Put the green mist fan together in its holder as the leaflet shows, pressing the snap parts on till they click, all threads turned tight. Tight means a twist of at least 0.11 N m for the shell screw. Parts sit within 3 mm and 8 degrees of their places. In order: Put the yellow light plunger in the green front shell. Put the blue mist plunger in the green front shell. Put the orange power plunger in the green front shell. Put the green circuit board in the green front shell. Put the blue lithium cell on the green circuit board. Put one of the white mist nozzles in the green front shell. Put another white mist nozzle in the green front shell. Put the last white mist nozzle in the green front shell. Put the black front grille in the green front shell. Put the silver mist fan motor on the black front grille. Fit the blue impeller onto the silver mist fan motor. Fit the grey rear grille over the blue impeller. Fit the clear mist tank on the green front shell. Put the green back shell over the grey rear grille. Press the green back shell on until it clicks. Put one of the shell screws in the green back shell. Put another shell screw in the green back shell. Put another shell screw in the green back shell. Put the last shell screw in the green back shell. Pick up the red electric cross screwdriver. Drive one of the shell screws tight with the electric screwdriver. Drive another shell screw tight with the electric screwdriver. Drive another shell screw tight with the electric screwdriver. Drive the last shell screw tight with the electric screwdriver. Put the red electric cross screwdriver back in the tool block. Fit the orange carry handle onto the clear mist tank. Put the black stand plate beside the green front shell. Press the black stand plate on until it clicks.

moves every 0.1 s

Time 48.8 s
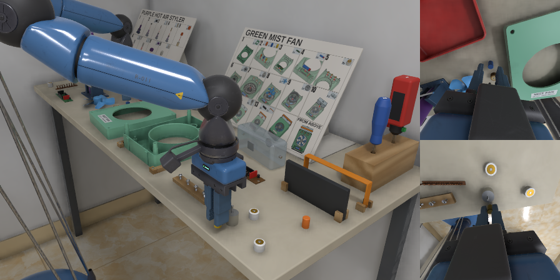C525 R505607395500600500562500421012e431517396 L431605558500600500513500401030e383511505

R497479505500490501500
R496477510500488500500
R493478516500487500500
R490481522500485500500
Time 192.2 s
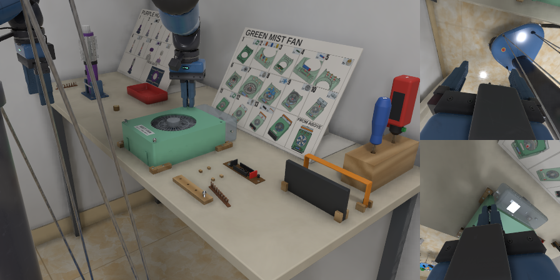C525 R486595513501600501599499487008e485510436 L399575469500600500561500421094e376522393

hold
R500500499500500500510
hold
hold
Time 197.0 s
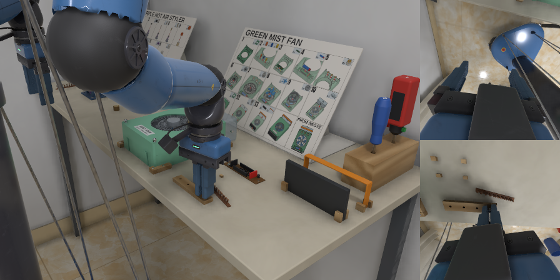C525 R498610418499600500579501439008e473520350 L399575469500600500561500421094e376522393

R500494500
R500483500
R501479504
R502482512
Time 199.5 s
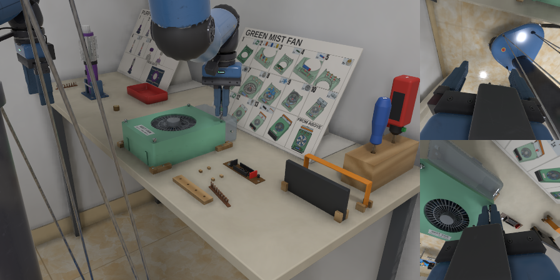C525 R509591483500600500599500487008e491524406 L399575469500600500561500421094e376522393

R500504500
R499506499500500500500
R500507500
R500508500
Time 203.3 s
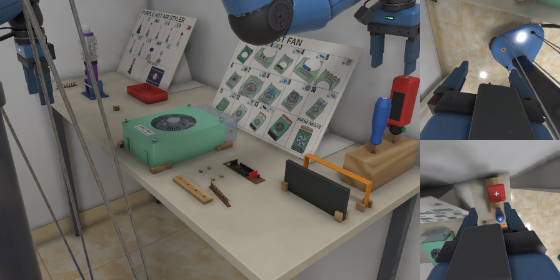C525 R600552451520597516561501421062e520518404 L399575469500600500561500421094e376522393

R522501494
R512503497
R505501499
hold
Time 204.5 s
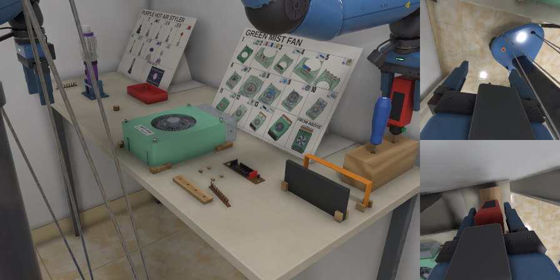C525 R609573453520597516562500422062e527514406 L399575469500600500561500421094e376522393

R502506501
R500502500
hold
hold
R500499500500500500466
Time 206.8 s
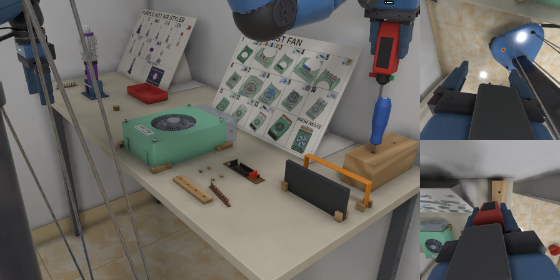C525 R594544456518596520575500434046e520517405 L400575469500600500561500421094e376522393

R449492511499486501500
R449496512500486500500
R449499513500486500500
R449502514500486501500
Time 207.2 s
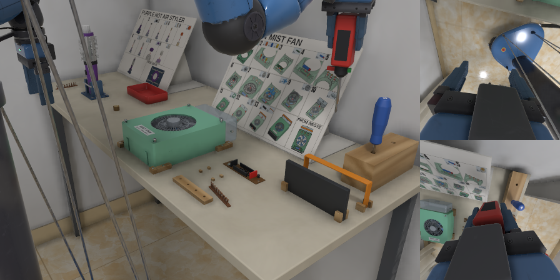C525 R572542461513597522587499451046e509522403 L399575469500600500561500421094e376522393

R450506516500486501500
R451510519500486501500
R453512521500486500500
R454512521500486500500
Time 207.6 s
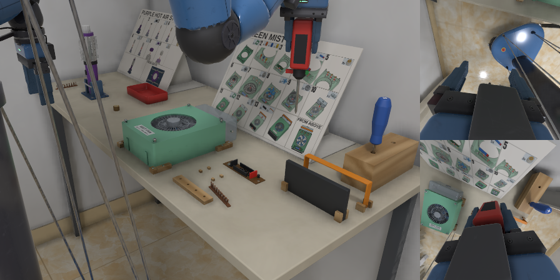C525 R550546469508597524596499471046e499525400 L399575469500600500561500421094e376522393

R453510521500486501500
R453508520501486501500
R452505519501487500500
R451502518500487500500
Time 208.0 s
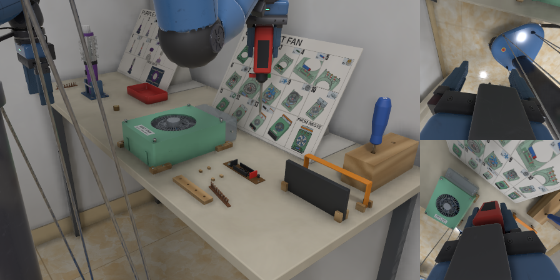C525 R530551478503597525600499491046e493526398 L400575469500600500561500421094e376522393

R452501517500487501500
R455502515500487501500
R466504511500490501500
R478505507501493500500
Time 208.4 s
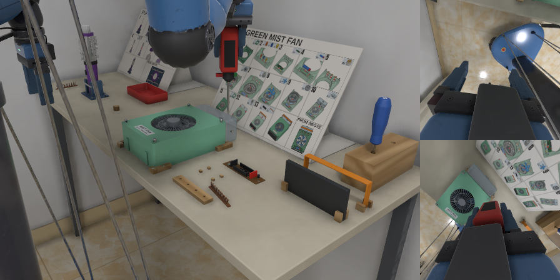C525 R511552484498597525600500510046e490526399 L399575469500600500561500421094e376522393

R489503504
hold
R500499500500500501500
hold
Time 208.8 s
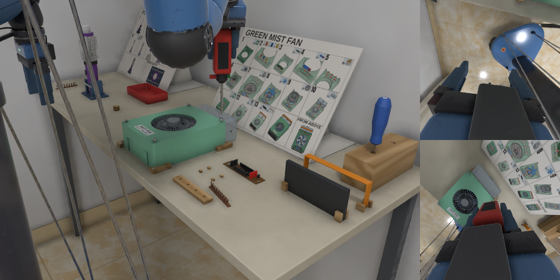C525 R508553485497597526599500513046e490526399 L399575469500600500561500421094e376522393

hold
R500501498
R500504497
R500506497
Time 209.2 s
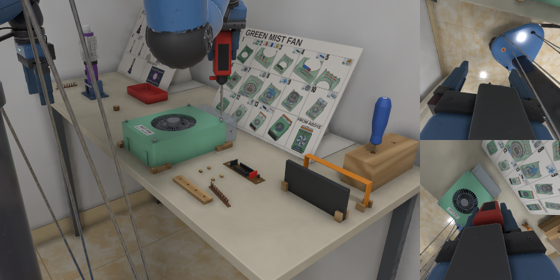C525 R508554485496597526599500512046e490526398 L399575469500600500561500421094e376522393

R500507498
R500507499
R500505500
R500505500
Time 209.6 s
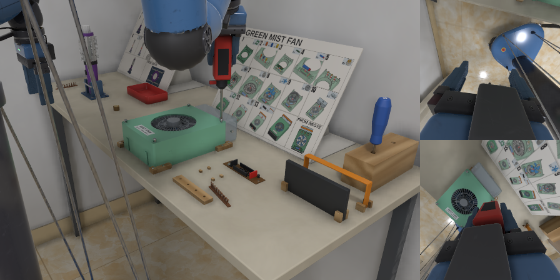C525 R508557484496596526599500513046e489526397 L399574469500600500561500421094e376522393

R500506500
hold
R500506500500499500500
hold
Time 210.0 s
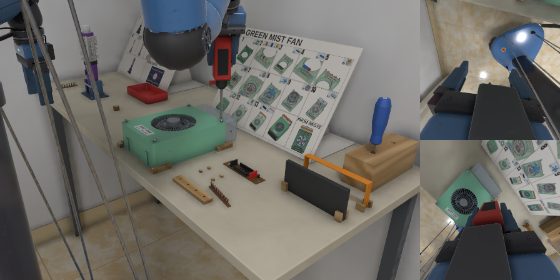C525 R508557484497596526599500513046e489526397 L399575469500600500561500421094e376522393

R501506500500500500500
hold
hold
R500506500
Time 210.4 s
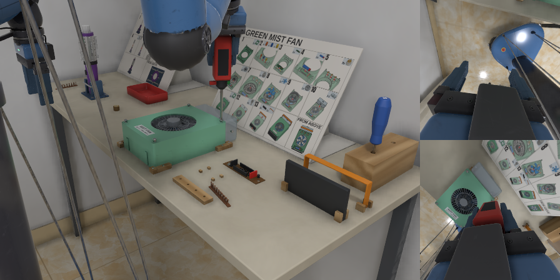C525 R508557484496596526599500513046e489526397 L399575469500600500561500421094e376522393

hold
hold
hold
R501506500
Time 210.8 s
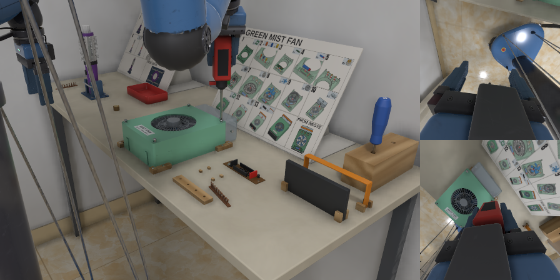C525 R508557484497596526599500513046e489526397 L399575469500600500561500421094e376522393

hold
hold
hold
hold
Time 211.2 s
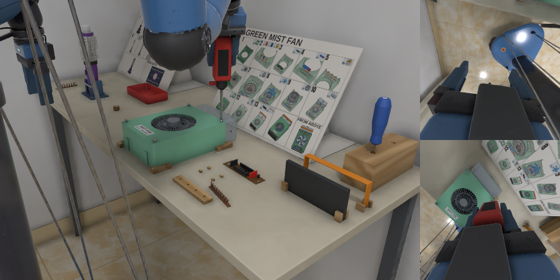C525 R508557484496596526599500513046e489526397 L399575469500600500561500421094e376522393

hold
hold
R500506500
hold
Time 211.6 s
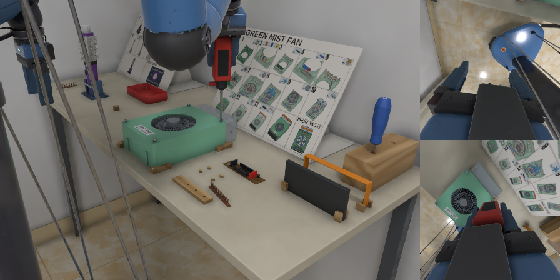C525 R508557484496596526599500513046e489526397 L399574469500600500561500421094e376522393

hold
hold
hold
hold
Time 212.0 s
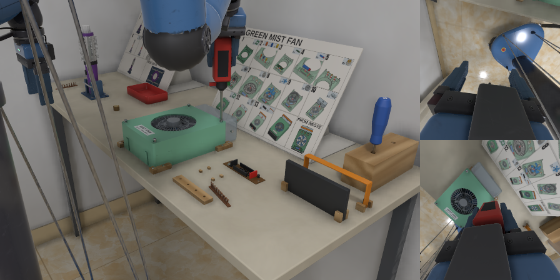C525 R508558484496596526599500513046e489526396 L399575469500600500561500421094e376522393

hold
hold
hold
hold
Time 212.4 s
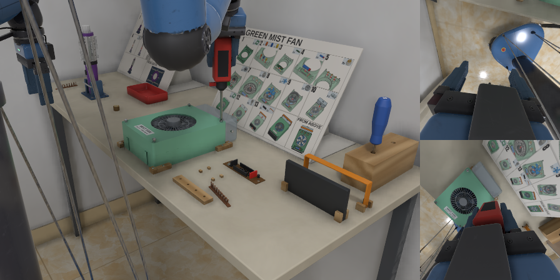C525 R508558484496596526599500515046e489526396 L399574469500600500561500421094e376522393

hold
hold
hold
hold
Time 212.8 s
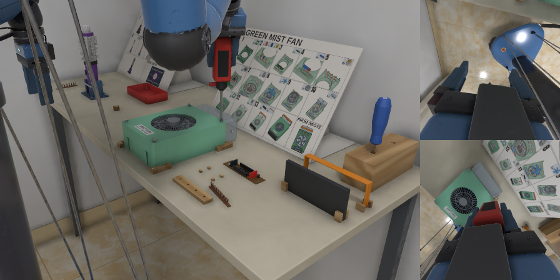C525 R508558484496596526599500515046e489526396 L399574469500600500561500421094e376522393

R500504499500496500500
R500503499500490500500
R500501500499491500500
R500498500
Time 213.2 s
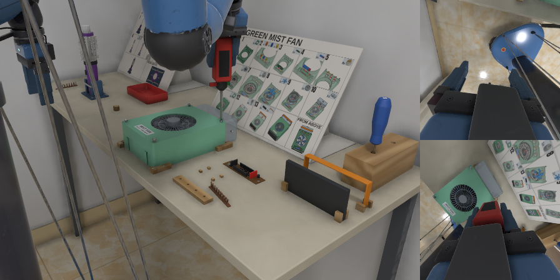C525 R508558484493596526597500525046e490526397 L399575469500600500561500421094e376522393

R500494500
R500490499
R500488499
R499489500
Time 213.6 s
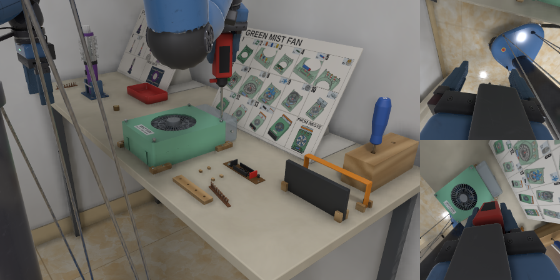C525 R508555484493597525597500526046e490526398 L399574469500600500561500421094e376522393

R496489505500501500500
R492488511500502500500
R484489522500504500500
R477492531500505500500
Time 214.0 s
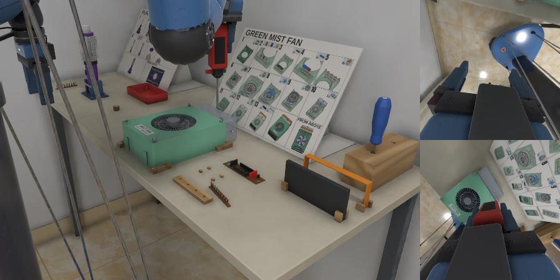C525 R504550489494597525597500522046e490525403 L400574469500600500561500421094e376522393

R472496537500506500500
R469499540500506500500
R470501538500504500500
R474503534501503500500
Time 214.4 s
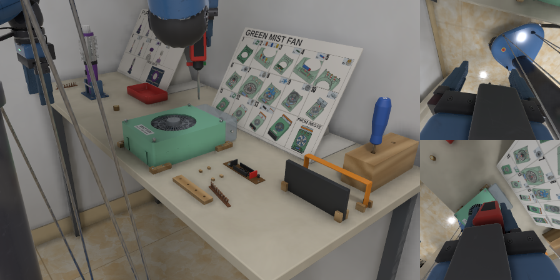C525 R491550507497597525599500514046e488521417 L399575469500600500561500421094e376522393

R482505524
R489507514
R495504505
R499500501
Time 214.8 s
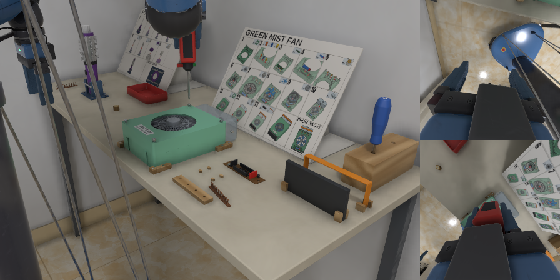C525 R485553514497597525599499513046e486519422 L399575469500600500561500421094e376522393

hold
hold
hold
hold
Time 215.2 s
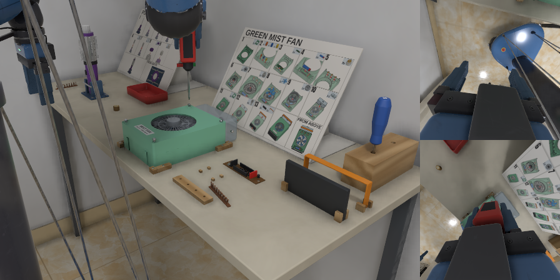C525 R485553514497597526599500513046e486519422 L399575469500600500561500421094e376522393

hold
R500498498
hold
hold
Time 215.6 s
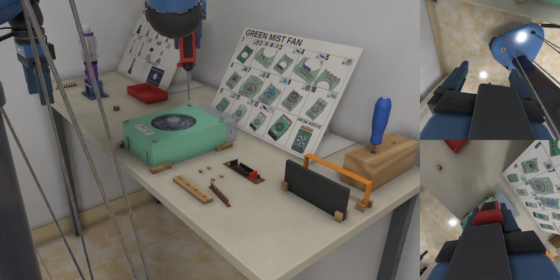C525 R485553514497597526599500513046e486519422 L399575469500600500561500421094e376522393

hold
hold
hold
hold
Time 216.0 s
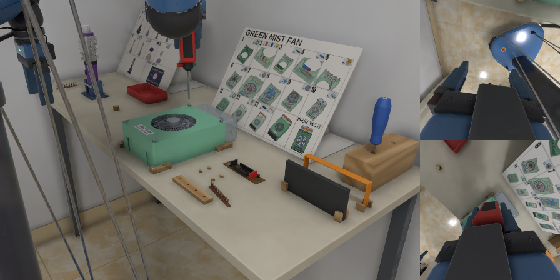C525 R485553514497597526599500513046e486519422 L399575469500600500561500421094e376522393

hold
hold
hold
hold
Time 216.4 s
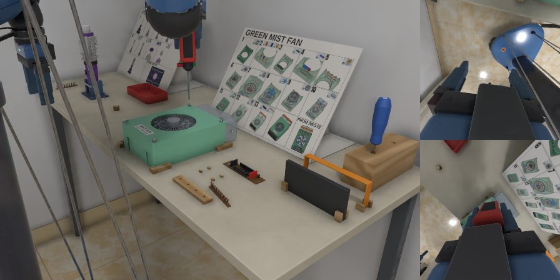C525 R485553514497597526599500513046e486519422 L399575469500600500561500421094e376522393

hold
hold
hold
hold
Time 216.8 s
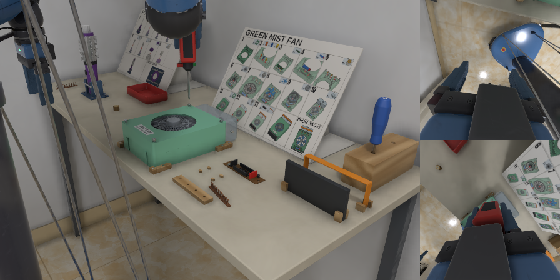C525 R485553514497597526599500513046e486519422 L399575469500600500561500421094e376522393

hold
R500502501
R501506503500501501500
R501507502
